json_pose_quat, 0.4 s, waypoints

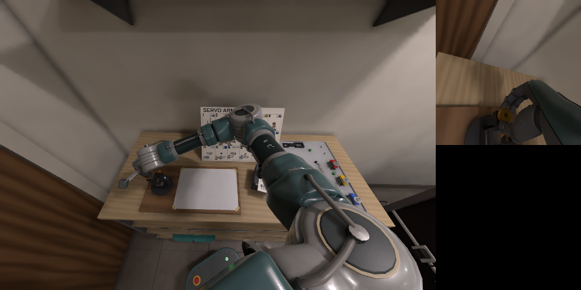R 540 79 125, 0 0 -100, 88 47 0, 18, tips 13 30 124, 24 63 126, 6 63 125, -10 41 57, -22 41 51. Base. Head -29 50. Camera 122 -41 701, 56 -31 -77, -49 -87 0
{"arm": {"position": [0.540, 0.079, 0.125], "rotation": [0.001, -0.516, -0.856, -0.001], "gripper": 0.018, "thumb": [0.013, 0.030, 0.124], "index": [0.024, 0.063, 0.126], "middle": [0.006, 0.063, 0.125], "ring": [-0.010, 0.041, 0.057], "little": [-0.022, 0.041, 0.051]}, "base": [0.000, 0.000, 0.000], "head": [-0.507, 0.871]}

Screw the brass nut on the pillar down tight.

{"arm": {"position": [0.541, 0.082, 0.125], "rotation": [0.000, -0.821, -0.571, 0.000], "gripper": 0.003, "thumb": [0.017, 0.045, 0.120], "index": [0.023, 0.054, 0.123], "middle": [0.006, 0.057, 0.123], "ring": [-0.010, 0.043, 0.056], "little": [-0.021, 0.041, 0.051]}, "head": [-0.506, 0.872]}
